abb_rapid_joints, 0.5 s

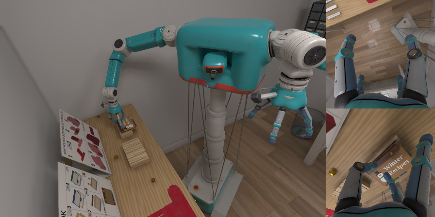R joints 45 76 -85 85 86 -47 -132, 380 -518 106, 1 -1 -100, -89 46 -2, 24, tips 0 -19 123, 93 0 111, 0 18 123, -92 0 112. L joints 67 74 -43 110 -81 107 -38, 410 336 472, 0 0 -100, 0 -100 0, 126, tips 0 73 123, 73 0 123, 0 -73 123, -73 0 123. Torso joints 664. Base. Camera 901 337 851, -61 -53 -59, -59 80 -11
T_ROB_R: MoveAbsJ [44.7,75.7,-85.0,84.7,85.8,-46.9,-131.9], vmax, fine, tool0;
T_ROB_R: g_MoveTo 23.7;
T_ROB_R: Set_thumb [0.0,-18.7,123.1];
T_ROB_R: Set_index [93.1,0.0,111.4];
T_ROB_R: Set_middle [0.0,18.4,122.8];
T_ROB_R: Set_ring [-91.8,0.0,112.0];
T_ROB_L: MoveAbsJ [67.0,74.3,-42.5,110.2,-80.5,107.0,-37.8], vmax, fine, tool0;
T_ROB_L: g_MoveTo 126.1;
T_ROB_L: Set_thumb [0.0,72.7,123.1];
T_ROB_L: Set_index [72.8,0.0,123.1];
T_ROB_L: Set_middle [0.0,-72.8,123.1];
T_ROB_L: Set_ring [-72.8,0.0,123.1];
Set_torso [663.8];
Set_base [0.0,0.0,0.0];

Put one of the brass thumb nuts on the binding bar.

T_ROB_R: MoveAbsJ [46.9,77.6,-84.6,90.7,83.4,-49.5,-126.5], vmax, fine, tool0;
T_ROB_R: g_MoveTo 24.3;
T_ROB_R: Set_thumb [0.0,-18.8,123.1];
T_ROB_R: Set_index [96.5,0.0,108.1];
T_ROB_R: Set_middle [0.0,19.2,123.6];
T_ROB_R: Set_ring [-96.2,0.0,109.0];
